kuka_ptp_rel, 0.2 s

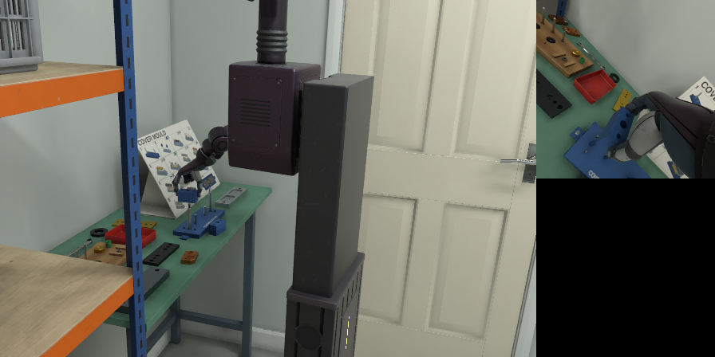R joints 18 71 -45 112 42 -41 35, 434 -290 140, 0 0 -100, 97 23 0, 53, tips 13 7 105, 20 72 106, 5 72 105, -9 35 48, -18 34 43. Torso joints 798. Base. Camera -370 1015 663, 36 -88 -30, -92 -39 4

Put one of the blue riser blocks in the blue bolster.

PTP_REL {A1 -0.71, A2 -1.34, A3 1.10, A4 -0.33, A5 -3.18, A6 -2.34, A7 4.70}
GRIP(38.2)
